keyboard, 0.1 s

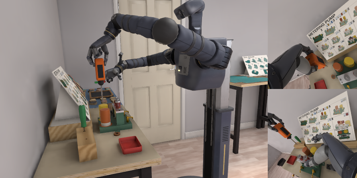R -145 173 1184, 22 42 -88, -97 0 -24, 85, tips 15 -4 125, 24 97 126, 6 97 125, -10 40 66, -21 39 60. L -173 56 936, -1 100 1, 96 1 28, 36, tips 15 -22 124, 23 -73 125, 5 -73 125, -10 -43 56, -22 -42 51. Base. Camera 426, -1 20 98, 100 5 0

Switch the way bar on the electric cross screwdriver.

R> x1 L> d5 r7 w21 x15
